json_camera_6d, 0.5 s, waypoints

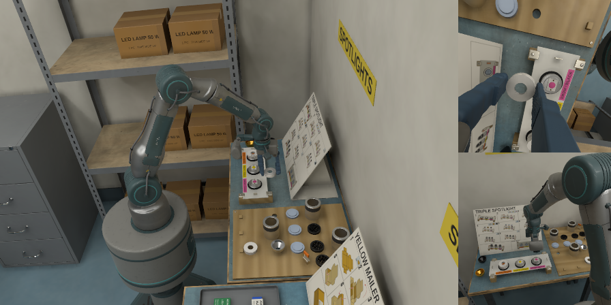R 144 79 1685, 10 80 59, -99 2 14, 48. Base. Camera 1183, -10 -80 -60
{"arm": {"position": [0.144, 0.079, 1.685], "rotation": [-0.097, 0.601, -0.793, -0.991, 0.019, 0.136], "gripper": 0.048}, "base": [0.000, 0.000, 0.000]}

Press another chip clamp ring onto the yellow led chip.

{"arm": {"position": [0.085, 0.039, 1.768], "rotation": [-0.095, 0.607, -0.789, -0.991, 0.015, 0.132], "gripper": 0.039}, "base": [0.000, 0.000, 0.000]}
